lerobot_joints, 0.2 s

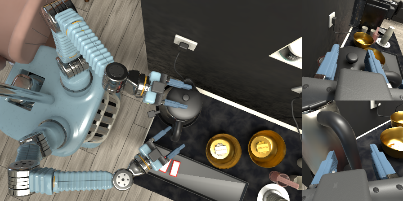R joints -40 20 -20 87 69 37 -88, 593 77 935, 49 84 -21, 86 -50 0, 66. L joints -31 -3 -1 92 -78 44 63, 564 210 1048, 97 15 -20, 16 -99 4, 52. Torso joints 232. Camera 505 103 1894, -4 7 -100, 92 38 -1
{"right_j1.pos": -39.8, "right_j2.pos": 20.1, "right_j3.pos": -20.3, "right_j4.pos": 86.6, "right_j5.pos": 69.0, "right_j6.pos": 36.6, "right_j7.pos": -88.0, "right_grip.pos": 70, "left_j1.pos": -31.5, "left_j2.pos": -3.3, "left_j3.pos": -0.6, "left_j4.pos": 92.1, "left_j5.pos": -77.5, "left_j6.pos": 44.1, "left_j7.pos": 62.6, "left_grip.pos": 55, "t1.pos": 232.4}

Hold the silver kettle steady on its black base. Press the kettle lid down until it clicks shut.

{"right_j1.pos": -39.2, "right_j2.pos": 15.6, "right_j3.pos": -20.9, "right_j4.pos": 90.0, "right_j5.pos": 66.9, "right_j6.pos": 38.0, "right_j7.pos": -87.6, "right_grip.pos": 70, "left_j1.pos": -32.9, "left_j2.pos": -7.1, "left_j3.pos": 1.7, "left_j4.pos": 95.6, "left_j5.pos": -77.8, "left_j6.pos": 47.7, "left_j7.pos": 63.3, "left_grip.pos": 55, "t1.pos": 232.4}
